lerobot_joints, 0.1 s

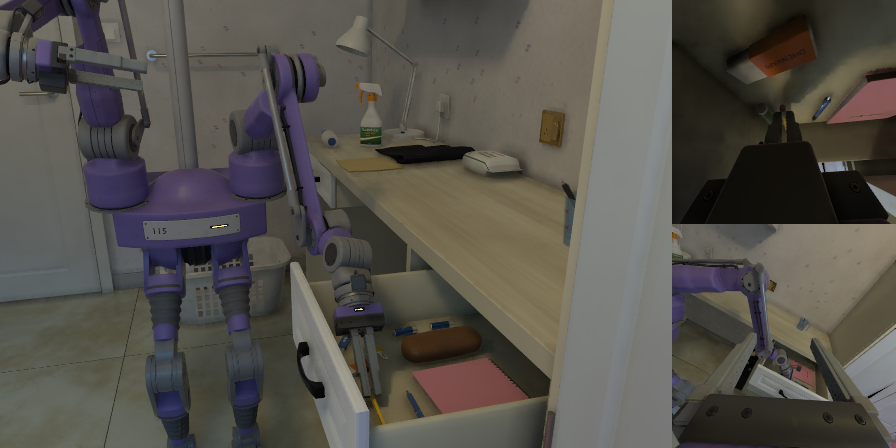R joints 13 12 99 77 108 56, 423 -51 504, -13 97 -19, 91 20 36, 80. L joints 10 56 145 19 35 157, 664 269 29, 75 -4 -66, 5 100 0, 6. Torso joints 274. Camera 1371 41 554, -92 23 -32, 24 97 -1
{"right_j1.pos": 12.6, "right_j2.pos": 12.2, "right_j3.pos": 98.8, "right_j4.pos": 77.2, "right_j5.pos": 108.2, "right_j6.pos": 55.9, "right_grip.pos": 100, "left_j1.pos": 10.3, "left_j2.pos": 56.3, "left_j3.pos": 145.1, "left_j4.pos": 19.0, "left_j5.pos": 34.9, "left_j6.pos": 156.7, "left_grip.pos": 8, "t1.pos": 274.1}

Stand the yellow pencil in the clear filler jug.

{"right_j1.pos": 12.6, "right_j2.pos": 12.2, "right_j3.pos": 98.8, "right_j4.pos": 77.2, "right_j5.pos": 108.2, "right_j6.pos": 55.9, "right_grip.pos": 100, "left_j1.pos": 10.6, "left_j2.pos": 51.7, "left_j3.pos": 142.4, "left_j4.pos": 19.4, "left_j5.pos": 34.9, "left_j6.pos": 156.2, "left_grip.pos": 1, "t1.pos": 274.1}
